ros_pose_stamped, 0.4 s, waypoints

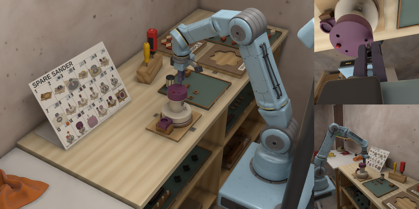R 512 -81 1021, 1 0 -100, 0 -100 0, 8. Base. Camera -183 1172 1948, 44 -67 -60, -84 -54 -1
pose: {position: {x: 0.5122, y: -0.0811, z: 1.0209}, orientation: {x: 1.000, y: 0.000, z: 0.003, w: 0.001}}
gripper: {position: 0.0077}
base: {forward: 0.0000, left: 0.0000, turn_left: 0.000}

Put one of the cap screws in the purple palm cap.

pose: {position: {x: 0.5113, y: -0.0797, z: 1.0199}, orientation: {x: 1.000, y: 0.000, z: 0.002, w: 0.003}}
gripper: {position: 0.0000}
base: {forward: 0.0000, left: 0.0003, turn_left: 0.001}
